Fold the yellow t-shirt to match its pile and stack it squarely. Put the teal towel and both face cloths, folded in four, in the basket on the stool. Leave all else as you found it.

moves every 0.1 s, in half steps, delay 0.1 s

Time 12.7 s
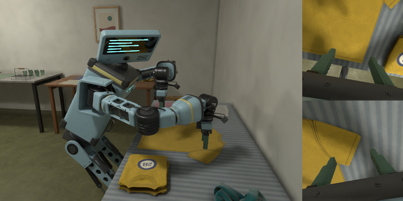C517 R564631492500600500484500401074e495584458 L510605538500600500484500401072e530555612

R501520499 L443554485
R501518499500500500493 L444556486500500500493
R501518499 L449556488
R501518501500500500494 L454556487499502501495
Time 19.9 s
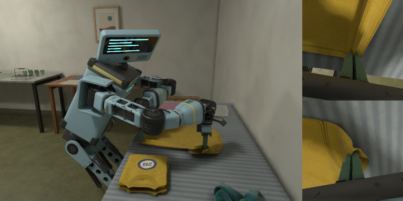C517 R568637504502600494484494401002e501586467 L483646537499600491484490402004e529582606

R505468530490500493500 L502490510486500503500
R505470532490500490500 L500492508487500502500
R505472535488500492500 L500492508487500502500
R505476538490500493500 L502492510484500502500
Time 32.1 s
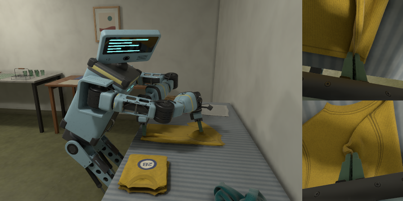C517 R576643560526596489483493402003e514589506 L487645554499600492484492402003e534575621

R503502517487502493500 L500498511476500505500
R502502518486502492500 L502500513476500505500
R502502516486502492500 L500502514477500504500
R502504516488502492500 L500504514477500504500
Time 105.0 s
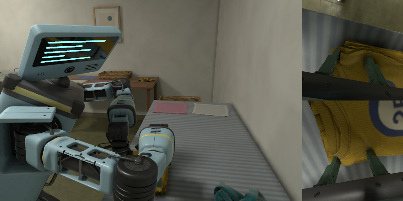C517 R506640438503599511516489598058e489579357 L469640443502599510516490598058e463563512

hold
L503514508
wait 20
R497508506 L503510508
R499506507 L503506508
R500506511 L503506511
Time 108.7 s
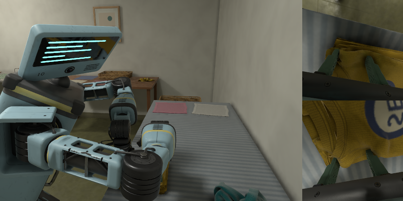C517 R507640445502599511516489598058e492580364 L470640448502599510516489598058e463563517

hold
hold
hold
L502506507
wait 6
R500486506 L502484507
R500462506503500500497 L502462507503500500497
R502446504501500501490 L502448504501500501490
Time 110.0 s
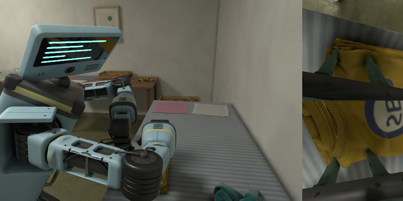C517 R507636446502599511516488598057e492578364 L470636449502599511516489598058e462561518

R500442500499500501497 L500442500499500501497
R503440503496500502508 L500442503497500500500
R506442508493500502500 L502444507494500500500
R507446512492500500500 L506446511492500500500
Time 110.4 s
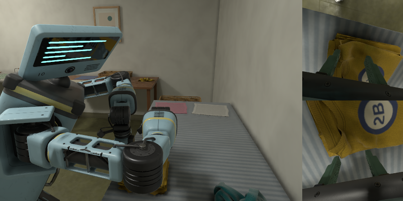C517 R508623447501600508516492598056e494572366 L470623450502600509516491598055e461554521

R509450517492498500496e511466535 L506450514490500502497
R515456519493500502500e510466536 L506456517492500503500
R516462521493500502496 L508462521493500502497
R516468521493500502500 L509468520494500500500
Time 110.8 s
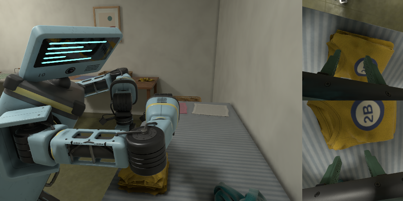C517 R511613451500600503516497599050e496566374 L472613454501600502516498599050e459551529

R512480519 L506480517496500502500
R507488512497500500500 L505488510
hold
hold
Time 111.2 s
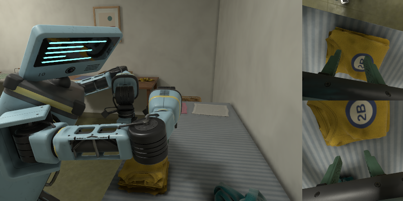C517 R513610454500600500516500599050e497564378 L473610456500600500516500599050e458550532

hold
hold
R504500498500508500500 L503500506500508500500
R510498498500516500500 L506498511500516500500
R511496500500522500500 L508496515500522500500
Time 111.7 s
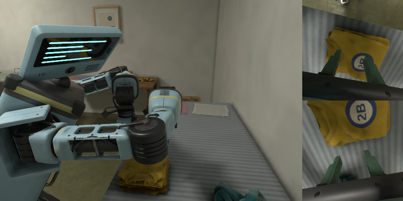C517 R513610453500600500520500598050e496564378 L473610457500600500520500598050e458551533

R510494501500522500500 L508494515500524500500
R510494498500522500500 L508494515500524500500
R513496498500524500500 L509494517500524500500
R513496498500526500500 L510494518500526500500
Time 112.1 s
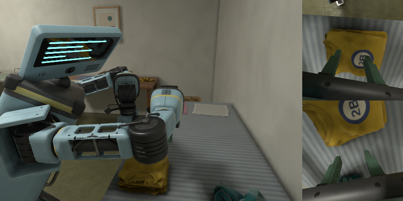C517 R516609453500600500536500593050e497563379 L475609460500600500537500593050e458552536

R511494500500528500500 L510494518500528500500
R511494500500528500500 L511496521500528500500
R511494500500528500500e499490499 L511496521500530500500
R514494500500530500500 L511494521500530500500e495498514
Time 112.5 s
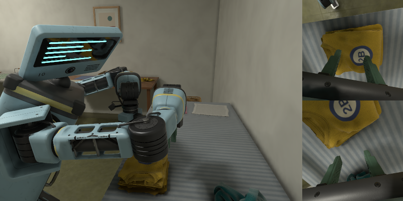C517 R518608453500600500555500584050e497562379 L477608464500600500556500583050e457553540

R514494500500532500500 L511492521500530500500
R511494500500532500500 L512492522500532500500
R510496498500532500500 L512496522500534500500
R511492500500532500500 L512492522500534500500
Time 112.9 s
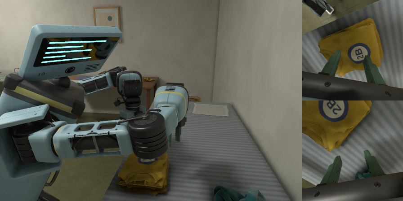C517 R521606453499600500573500568050e496561380 L480606469500600500574500567050e456553544

R508492500500532500500 L512492522500534500500
R508494500500534500500 L514492524501534499500
R508494500499534499500 L514492524501534499500
R507492501499534499500 L514494524500536500500
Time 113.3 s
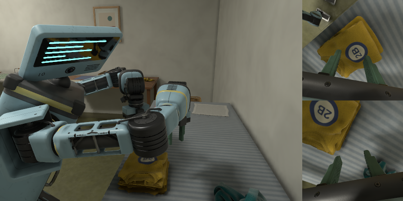C517 R523605453500600500588500547050e497560381 L482604474500600500589500545050e455554547

R506492500500534500500 L512494525500536500500
R506492500500536500500 L512492525501536501500
R504492498500536500500 L514492524501536501500
R503492500500536500500e497488500 L514492524500536500500e497500506
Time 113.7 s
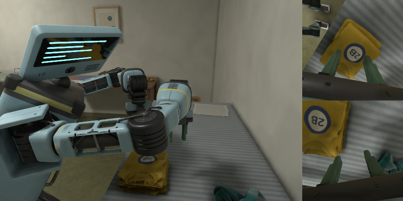C517 R525603453500600500598500522050e496559382 L485603480500600500598500519050e453555550

R503492500500536500500 L512492525500536500500
R500492500500536500500 L512492525500538500500
R500492500500536500500 L515492525500538500500
R500492500500536500500 L514494524501536499500
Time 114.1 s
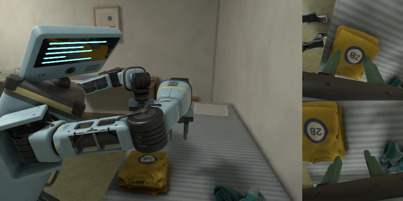C517 R525601453500600500600500494050e496558382 L488601485499600500600501491050e452556553

R499492501500538500500 L514494524501536499500
R499492501500538500500 L512492525500536500500
R499494501500536500500 L512492525500536500500
R499494501500536500500e497486500 L514492524500534500500
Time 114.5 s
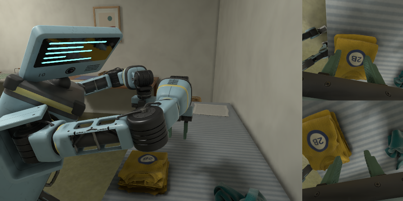C517 R525600453500600500594500466050e496557382 L491599490500600500593500464050e451557556

R499492501500534500500 L512492522500534500500
R500492500500534500500 L512494522500534500500
R499494501500534500500 L512496522500534500500
R499492501500534500500 L512494522500532500500
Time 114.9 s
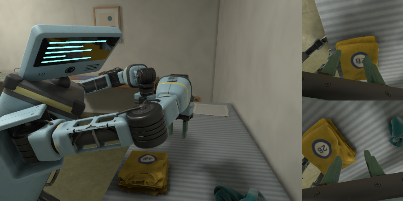C517 R524598453500600500582500443050e496555382 L494598495500600500581500441050e450557558

R496492502500532500500 L512492522501532499500
R496494502500530500500 L511492521501530499500
R497494503500530500500 L511494521501530501500
R497494503500530500500 L512494519501530501500
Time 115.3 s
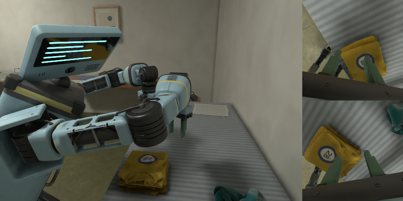C517 R524596453500600500563500423050e495554382 L497596501500600500562500422050e449558559

R496494502500528500500 L510494518500528500500
R496494502500528500500 L509494517500526500500
R496494502500526500500 L509494517500524500500
R497494503500524500500e497488500 L509494517500524500500e490482505
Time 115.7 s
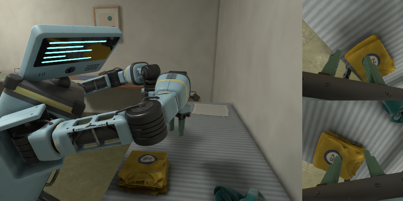C517 R523595454500600500547500412050e495553383 L499595504500600500547500412050e448558560

R497496503500524500500 L509496517500524500500e488472507
R496496502500522500500 L508496515501522499500
R497494500500520500500 L507496512500518500500
R497496500500512500500 L504498507500510500500
